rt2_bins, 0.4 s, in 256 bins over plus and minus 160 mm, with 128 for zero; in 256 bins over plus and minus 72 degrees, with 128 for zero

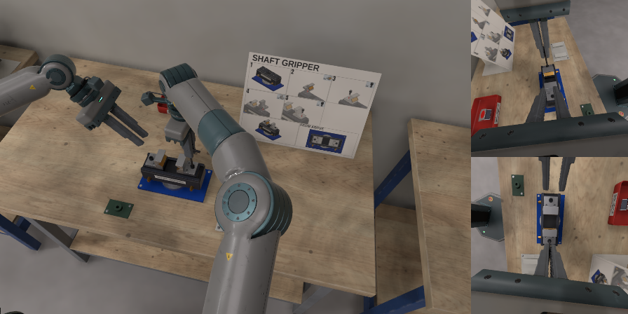R 641 166 189, 0 0 -100, 98 21 0, 5. L 599 306 203, 18 -61 -77, -96 -29 0, 20. Base. Camera 249 -193 941, 49 27 -83, 51 -86 3

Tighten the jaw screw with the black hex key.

0 128 128 133 128 128 91 255 128 128 128 128 128 128 216 128 128 128
